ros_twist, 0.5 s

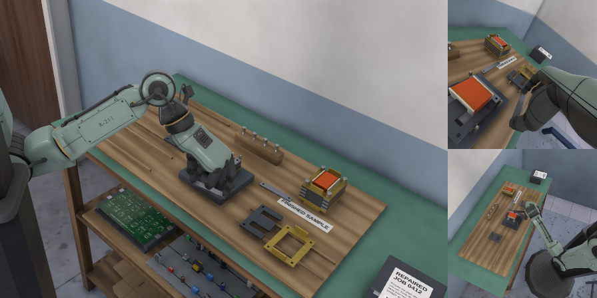R 98 -464 95, 7 -4 -100, -61 -79 -1, 47, tips 20 11 149, 20 100 150, 8 54 76, -13 52 68. Base. Camera -632 -324 744, 79 -18 -59, -16 -98 9

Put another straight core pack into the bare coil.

twist: {linear: {x: 0.158, y: 0.005, z: 0.075}, angular: {x: -0.04, y: -0.08, z: 1.34}}
gripper: {position: 0.031}
thumb: {thumb_x: 0.000, thumb_y: 0.000, thumb_z: 0.000}
index: {index_x: 0.000, index_y: 0.000, index_z: 0.000}
middle: {middle_x: 0.000, middle_y: 0.000, middle_z: 0.000}
ring: {ring_x: 0.000, ring_y: 0.000, ring_z: 0.000}
cmd_vel: {linear: {x: 0.000, y: 0.000}, angular: {z: 0.000}}
